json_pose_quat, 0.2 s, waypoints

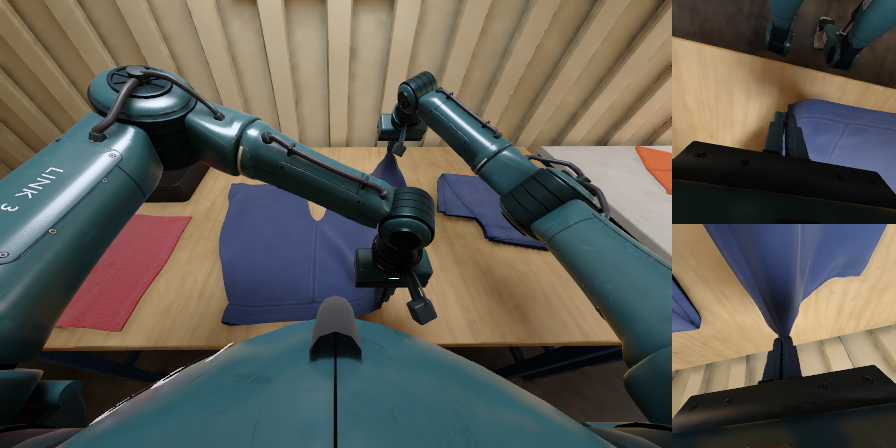R 711 -164 950, 51 0 -86, 1 100 0, 1. L 293 -87 883, 0 0 -100, 1 100 0, 5. Base. Head 0 48. Camera 108 0 1289, 67 0 -74, 0 -100 0
{"right": {"position": [0.711, -0.164, 0.950], "rotation": [0.264, 0.004, 0.964, 0.000], "gripper": 0.001}, "left": {"position": [0.293, -0.087, 0.883], "rotation": [0.002, -0.004, -1.000, 0.002], "gripper": 0.005}, "base": [0.000, 0.000, 0.000], "head": [-0.002, 0.839]}

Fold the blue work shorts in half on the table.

{"right": {"position": [0.710, -0.144, 0.966], "rotation": [0.264, 0.006, 0.964, 0.001], "gripper": 0.000}, "left": {"position": [0.293, -0.078, 0.891], "gripper": 0.006}}
